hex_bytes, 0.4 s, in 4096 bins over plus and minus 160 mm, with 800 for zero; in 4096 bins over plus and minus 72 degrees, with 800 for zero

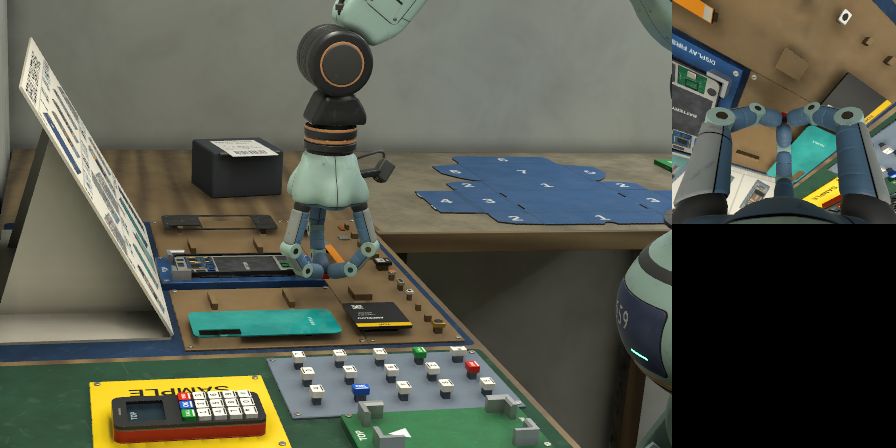R 8 402 1242, 1 100 1, 23 1 -97, 8, tips 0 -11 133, 11 6 133, -10 6 133. Base. Camera 435, 1 26 96, 100 -6 0

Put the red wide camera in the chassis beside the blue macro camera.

3F154180D800800800F8F800800800800800800800800800800800800
